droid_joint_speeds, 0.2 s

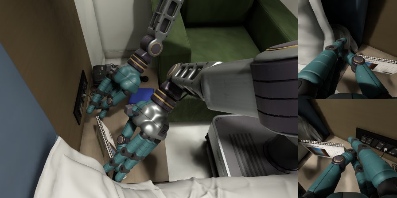R joints 35 80 23 83 -57 -17 76, 887 -119 149, 65 48 -58, 52 -85 -11, 0, tips 0 36 223, 37 14 249, 0 56 252, -37 14 249. L joints 14 88 29 95 38 -89 41, 801 140 206, 64 52 -56, 54 -83 -15, 0, tips 0 -26 229, 37 -14 249, 0 -49 253, -37 -14 249. Torso joints 17. Camera 708 462 893, -3 -65 -76, -100 5 -1

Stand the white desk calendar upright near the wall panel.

[0.00, 0.21, 0.15, -0.28, -0.18, 0.18, 0.07, 1.00, 0.000, 0.000, 0.000, 0.000, 0.000, 0.000, 0.000, 0.007, 0.000, 0.000, 0.000, 0.000, -0.03, 0.10, -0.01, -0.27, 0.01, 0.13, -0.08, 1.00, 0.000, -0.011, 0.004, 0.000, 0.000, 0.000, 0.000, 0.010, 0.000, 0.000, 0.000, 0.000, 0.001]
